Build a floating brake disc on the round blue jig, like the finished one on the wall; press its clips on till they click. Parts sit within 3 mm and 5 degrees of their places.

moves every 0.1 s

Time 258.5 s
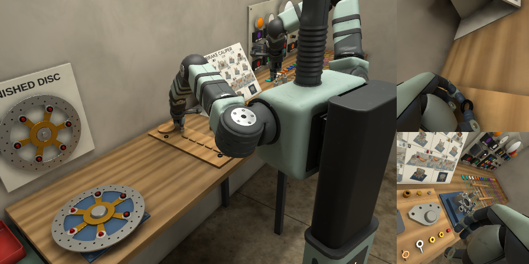C529 R565605556500600500531500595023t513521604i520558605m505557605r491534555e607523505 L463655550500600500519500402007t515475591i515448591m506463557r492466551e486564473

L499478496500499500500
L496477483500496500500m500500498r500500498
L492480469500492500500
L488487458500490500500m500499498r500499498
L486495450500489500500
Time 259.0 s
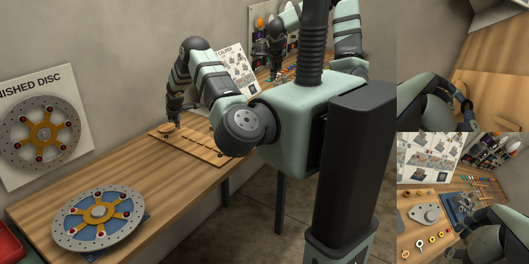C529 R565605556500600500531500595023t513521604i520558605m505557605r491534555e607523505 L458646536500600500531500405007t515475591i515448591m506463554r492465548e488550468

L485499448500489500500
L485499449500489500500r499499499
L485499449499489500500
L486499448499489500500
L486499449500488500500
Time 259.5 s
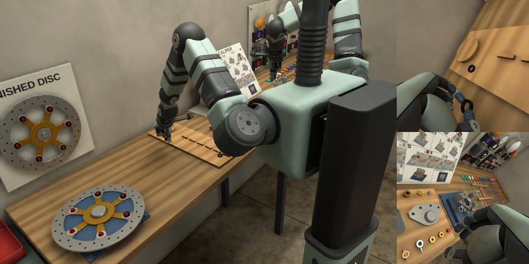C529 R565605556500600500531500595023t513521604i520558605m505557605r491534555e606523505 L449646508500600500551500414007t515475590i515447591m506462553r491464547e485539458

L486499449500488500500
L486499449500489500500
L486499449500489500500
L486499449499489500500
L486500449499489500500
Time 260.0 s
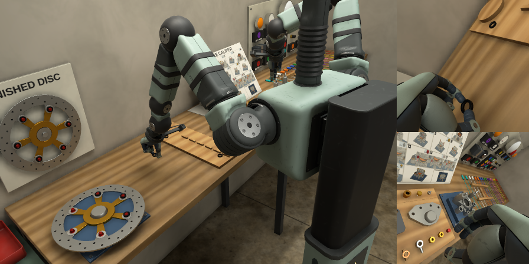C529 R565605556500600500531500595023t513521604i520558605m505557605r491534555e606523505 L441646483500600500567500426007t515475590i515447591m506462553r491464547e478533448

L486499449500489500500
L486499450500489500500
L486499450500489500500
L486499449500488500500
L486499449499488500500
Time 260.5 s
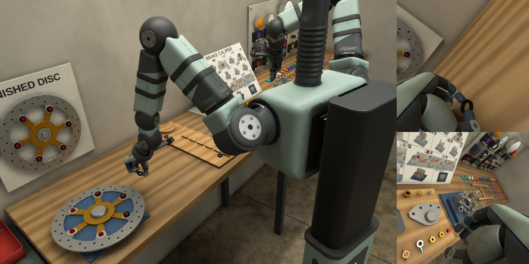C529 R565605556500600500531500595023t513521604i520558605m505557605r491534555e606523505 L431646452501600500583500444007t515475590i515447591m506462553r491464547e468531433

L486499450499489501500
L486499450500489501500
L487499450500489500500e489501470
L487499449500489500500e492502472
L486499450500488500500e493502472
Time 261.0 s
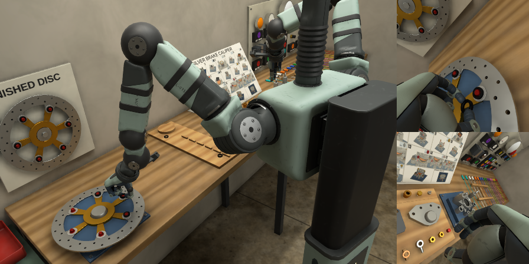C529 R565605556500600500531500595023t513521604i520558605m505557605r491534555e606523505 L422646424500600500593500463007t515475590i515447591m506462553r491464547e461531416

L486499450500488500500e494503475
L487499450499489500500e494506488
L488500454499490501500e493507492
L489500459500490501500e493507488
L492502468500493500500
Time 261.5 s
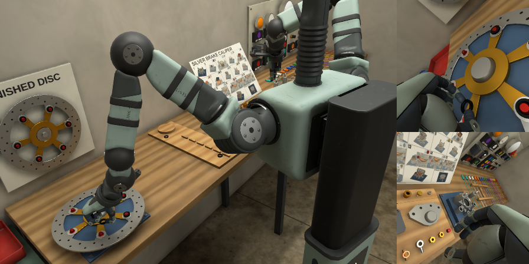C529 R565605556500600500531500595023t513521604i520558605m505557605r491534555e606523505 L414646400500600500598500482007t515475590i515447591m506462553r491464547e457533406

L495505478500495500500
L498503489
L500500497
hold
hold
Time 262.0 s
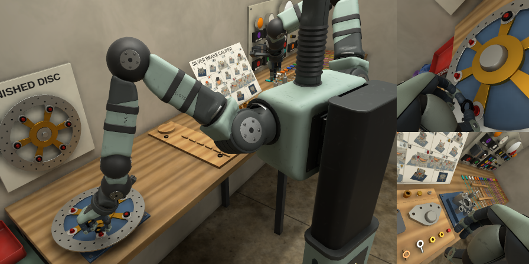C529 R565605556500600500531500595023t513521604i520558605m505557605r491534555e606523505 L413648396500600500599500485007t515475590i515447591m506462553r491464547e455535403

hold
hold
L502499500
L503499501
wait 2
Lt500491496i502509495
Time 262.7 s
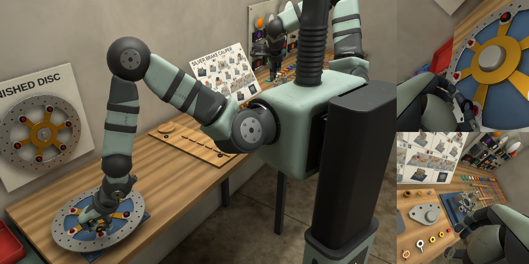C529 R565605556500600500531500595023t513521604i520558605m505557605r491534555e606523505 L413648396500600500599500485007t515475590i515447591m506462553r491464547e455535403

hold
L501501499
L501505498
L501507498
L501507499
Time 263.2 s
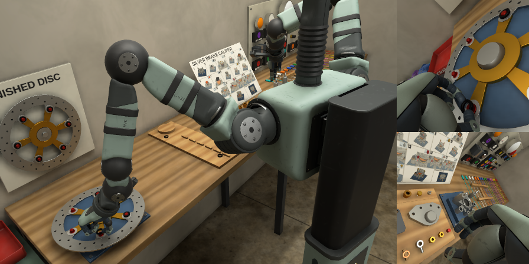C529 R565605556500600500531500595023t513521604i520558605m505557605r491534555e606523505 L413650396500600500599500485007t514475591i515447591m506462553r491464547e454537402

L502505500
L502502500
hold
hold
Lt500496498i500505498
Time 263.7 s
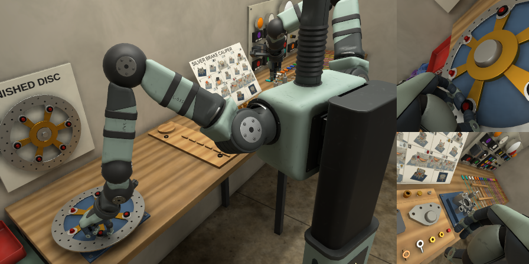C529 R565605556500600500531500595023t513521604i520558605m505557605r491534555e606523505 L413651396500600500599500485007t514475590i515448591m506462553r491464547e453538402

Lt499500500i500501500
L501499499t500501500i500499500
Lt500501500
Lt500501500i500498500
Lt500502500
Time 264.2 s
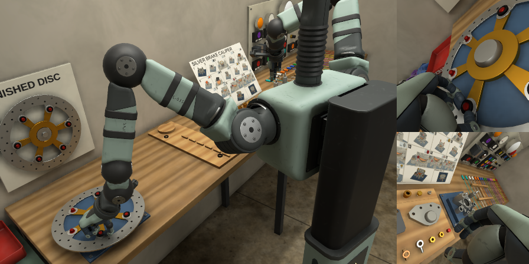C529 R565605556500600500531500595023t513521604i520558605m505557605r491534555e606523505 L413651396500600500599500485009t514476591i515446591m506462553r491464547e453538402

Lt500506500i500494500
Lt499507500i499493500m500501504r500501504
Lt500504500m500500505r501502505
Lm500500505r501502506
L502495502m500500505r500501504
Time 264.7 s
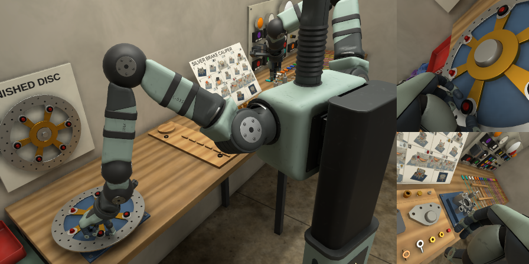C529 R565605556500600500531500595023t513521604i520558605m505557605r491534555e606523505 L413651396500600500599500485019t514482591i514439591m506463558r492466553e453538402

L502487505500501500500m500501504r500500503
L504484516500502500500m500501503r500500502
L508489532500503500500
L511495544500504500500
L511499550500504500500
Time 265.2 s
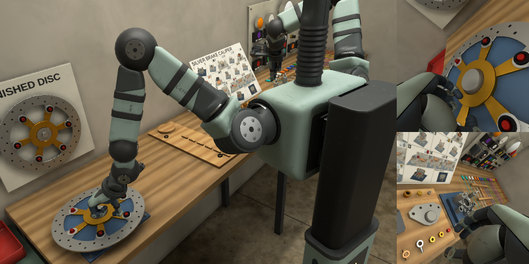C529 R565605556500600500531500595023t513521604i520558605m505557605r491534555e606523505 L417646411500600500598500480018t514482591i514439591m506464562r492466555e458532412

L511500552500504500500
L512499551500505500500
L512499551500505500500
L511499551500505500500
L511500551500504500500
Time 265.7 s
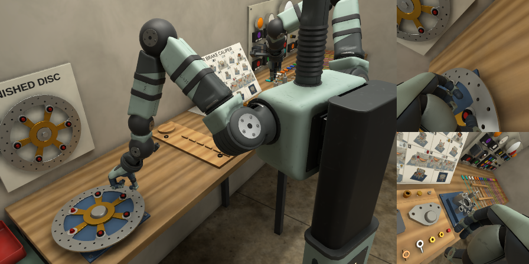C529 R565605556500600500531500595023t513521604i520558605m505557605r491534555e606522505 L424646441500600499596500471018t514482591i514439591m506464562r492466555e467532436

L511500551501504500500
L511500551501505500500
L511499551500505500500
L511499551500504500500
L510500551500504500500
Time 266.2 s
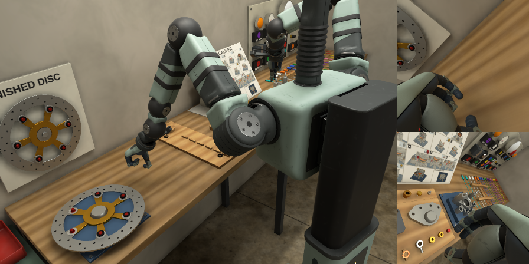C529 R565605556500600500531500595023t513521604i520558605m505557605r491534555e606522505 L431646470500600499593499463018t514482591i514439591m506464562r492466555e482535454

L510500551500505500500
L510500551500505501500
L511500551501505500500e507509510
L511500551501505500500e501508507
L510500550500505500500e497510507
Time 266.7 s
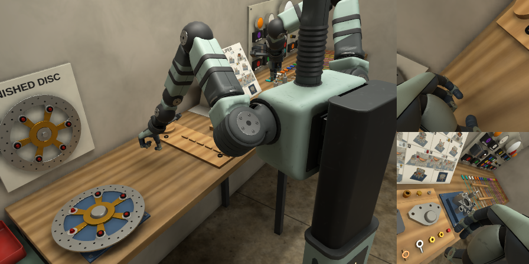C529 R565605556500600500531500595023t513521604i520558605m505557605r491534555e606523505 L437646498500600499589500455018t514482591i514439591m506464562r492466555e490539461

L510500551500504500500e499514510
L510499552501504500500e499516511
L511500552501505500500e498519512
L510501549500505500500e500522514
L509502545500504500500e500524514
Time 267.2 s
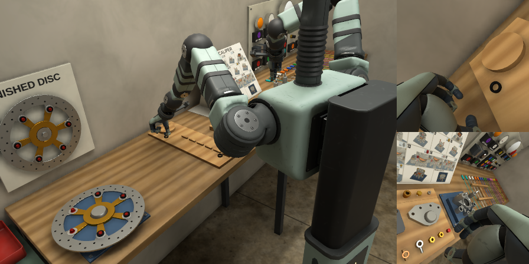C529 R565605556500600500531500595023t513521604i520558605m505557605r491534555e606523505 L444647527500600499585499448018t514482591i514439591m506464562r492466555e490549467

L508504536501503500500e497524512
L505508524501503501500e497522509
L503508513
hold
hold
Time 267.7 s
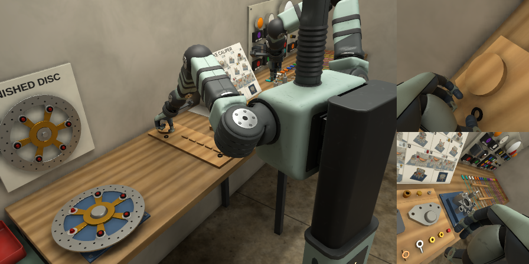C529 R565605556500600500531500595023t513521604i520558605m505557605r491534555e607523505 L446650537500600500583500445018t514482591i514439591m506464562r492466555e489557471

hold
hold
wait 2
L498500498
hold
hold
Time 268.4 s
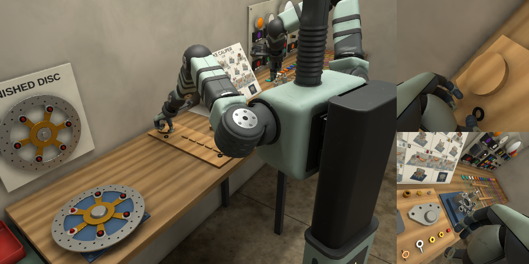C529 R565605556500600500531500595023t513521604i520558605m505557605r491534555e607523505 L446650537500600500583500445018t514482591i514439591m506464562r492466555e489557471

L500499498
hold
L500500498
L501505497
L501510497
L501512497
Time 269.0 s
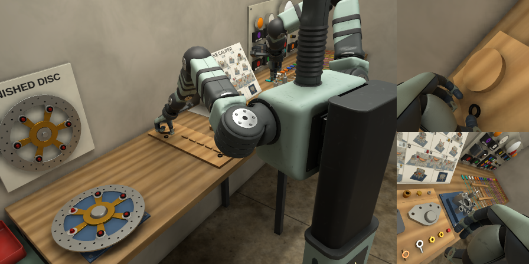C529 R565605556500600500531500595023t513521604i520558605m505557605r491534555e607523505 L446653536500600500583500445018t514482591i514439591m506464562r492466555e489558472

L501512498
L501511498
L500508498
L500504499
hold
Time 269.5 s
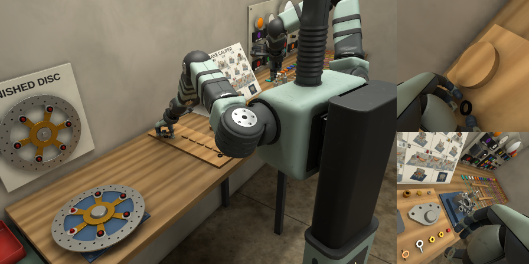C529 R565605556500600500531500595023t513521604i520558605m505557605r491534555e607523505 L446657536499600500583501445018t514482590i514439591m506464562r492466555e488562473

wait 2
Lt500497500i500503501
Lt500495500i500504501
hold
L501502498i500505500
Lt500498500
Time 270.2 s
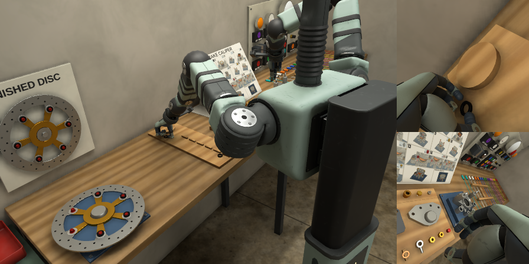C529 R565605556500600500531500595023t513521604i520558605m505557605r491534555e606523505 L445657536499600501584501445012t514478590i514442591m506464562r492466555e488562473

Li500505500
Lt500498500i500504501
Lt501498500i501504501
Lt501497500i501504501
Lt500498500i500503500
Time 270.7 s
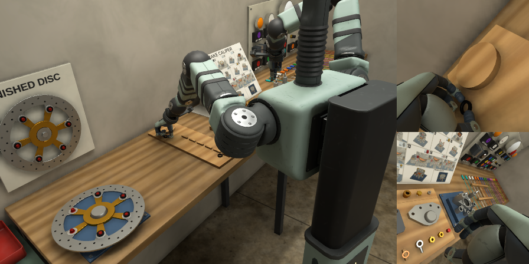C529 R565605556500600500531500595023t513521604i520558605m505557605r491534555e607523505 L445657536499600501584501445008t515475591i515446592m506464562r492466555e488562473

Lt500499499i500503499
Lt500495497i501507497m500500498r500500498
Lt501492496i502509496m500500497
Lr500500497
L502500498t501491496i502510496m500500497
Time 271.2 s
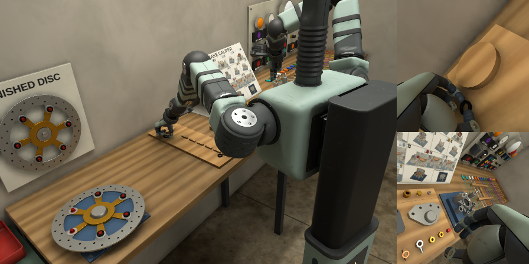C529 R565605556500600500531500595023t513521604i520558605m505557605r491534555e607523505 L446657536499600500584501445007t515475590i515447591m506464559r492466553e488562473

L502496498m500500497r500500498
L501490498r500500498
L499482498m500500497r500500498
L497478490500499500500
L493478477500497499500m500500498r500500498
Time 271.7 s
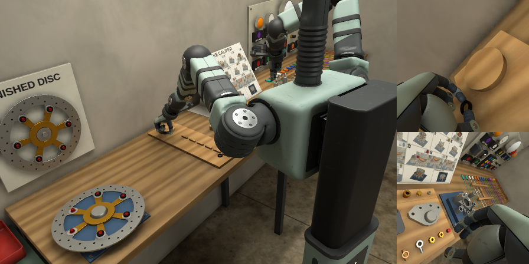C529 R565605556500600500531500595023t513521604i520558605m505557605r491534555e607523505 L445651534500600500584500445007t515475590i516447592m506464555r492466550e489556471

L487483465500496499500
L484492456500495500500
L483498452500495500500m500499499r500499499
L482500451500495500500
L482499451500495500500
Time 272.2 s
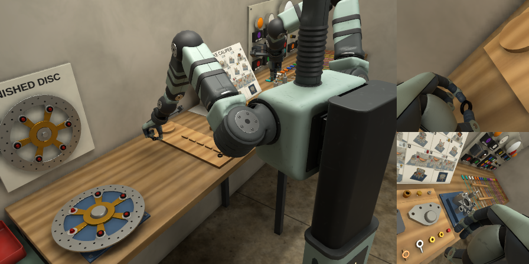C529 R565605556500600500531500595023t513521604i520558605m505557605r491534555e607523505 L436646512500600500588500453007t515475590i516447592m506463553r492466548e482544461

L483499451499495500500
L483499451499495500500m500499499r500499499
L483499451500495500500
L483499451500495500500
L483499452500495500500
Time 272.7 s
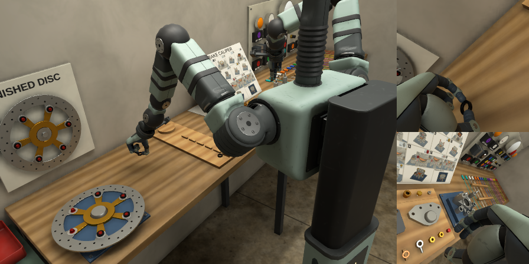C529 R565605556500600500531500595023t513521604i520558605m505557605r491534555e607523505 L426646485500600500592500462008t515475590i516447592m506462552r492464547e473538450

L483499452500495500500
L483499452500495500500
L483499452500495500500
L484499452500495500500
L483499452500495500500
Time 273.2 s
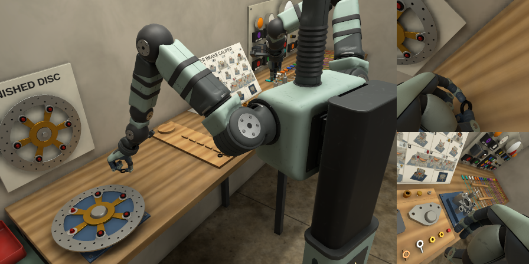C529 R565605556500600500531500595023t513521604i520558605m505557605r491534555e606523505 L415646459500600500596500471008t515475590i516447592m506462552r492464547e464535435

L483499452500495500500
L483499451500495500500
L483499451499495501500
L483499452500494501500
L484499453500494500500
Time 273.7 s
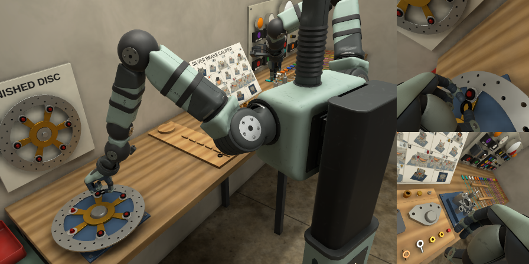C529 R565605556500600500531500595023t513521604i520558605m505557605r491534555e606523505 L404646432500600500598500481008t515475590i516447592m506462552r492464547e457535417

L484499453500495500500
L484499452500495500500
L484499454500495500500
L485499458500496500500
L489501465500496501500
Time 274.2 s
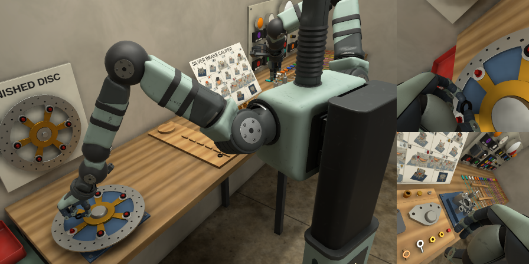C529 R565605556500600500531500595023t513521604i520558605m505557605r491534555e606523505 L394647407501600500599499490008t515475590i516447592m506462552r492464547e454538403

L492504475
L496504486499499500500
L499501495499499500500t502491497i501510495r500499499
L501499499
hold
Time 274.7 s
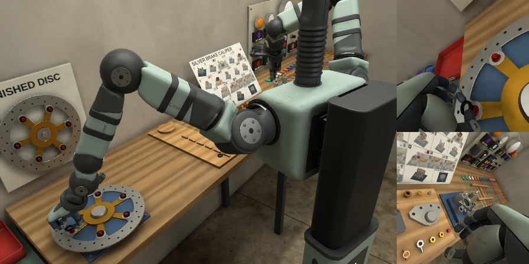C529 R565605556500600500531500595023t513521604i520558605m505557605r491534555e606523505 L391648400500600499600500493008t515475591i516448592m506462552r492464547e452540400

hold
hold
hold
L502498501
L503498502
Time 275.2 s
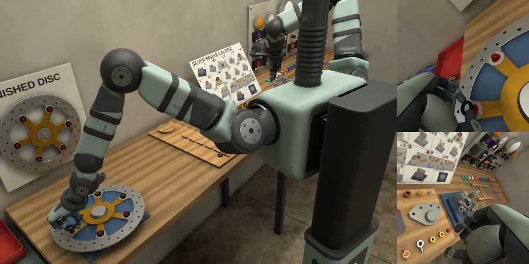C529 R565605556500600500531500595023t513521604i520558605m505557605r491534555e606523505 L392648400500600499600500493008t516476591i516448592m506462552r492463546e452540400

hold
hold
L501499499
hold
L501502499
L501505500
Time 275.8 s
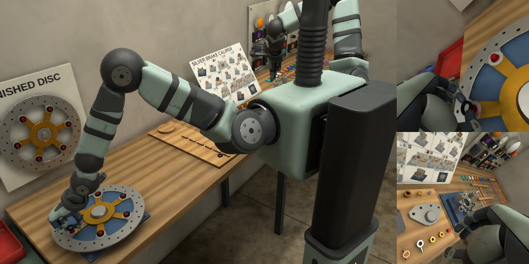C529 R565605556500600500531500595023t513521604i520558605m505557605r491534555e606523505 L392649400500600499600500493008t516476591i516448592m506462552r492463546e452540400

L501506500
L501505499
L502503499
hold
hold
